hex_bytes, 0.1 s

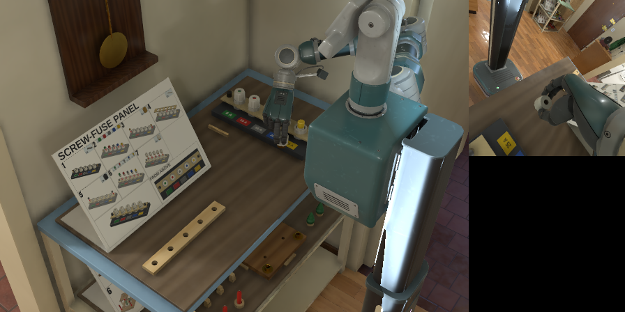R 136 1162 1370, -1 100 -1, -24 -1 -97, 27, tips 15 26 124, 24 68 125, 6 68 125, -10 43 56, -22 42 51. Base. Camera 1309, 0 67 74, 100 0 0

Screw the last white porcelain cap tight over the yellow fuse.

8576E77D280B80171EDFB800800800800800800800800800800800800800800800800800800
